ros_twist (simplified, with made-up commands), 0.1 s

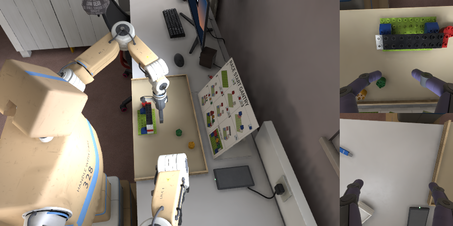R 390 -123 153, 0 0 -100, 0 100 0, 126, tips 0 -74 146, 0 74 147. L 373 318 110, -1 0 -100, 0 100 0, 55, tips 0 37 137, 0 -35 137. Base. Camera 333 -419 1110, 7 59 -80, 99 -12 -1

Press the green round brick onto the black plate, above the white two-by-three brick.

right_twist: {linear: {x: 0.000, y: 0.000, z: 0.000}, angular: {x: 0.00, y: 0.00, z: 0.00}}
right_gripper: {position: 0.126}
right_thumb: {thumb_x: 0.000, thumb_y: 0.000, thumb_z: 0.000}
right_index: {index_x: 0.000, index_y: 0.000, index_z: 0.000}
left_twist: {linear: {x: 0.191, y: -0.127, z: -0.076}, angular: {x: 0.00, y: 0.00, z: 0.00}}
left_gripper: {position: 0.046}
left_thumb: {thumb_x: 0.000, thumb_y: -0.017, thumb_z: 0.014}
left_index: {index_x: 0.000, index_y: 0.036, index_z: 0.024}
cmd_vel: {linear: {x: 0.000, y: 0.000}, angular: {z: 0.00}}
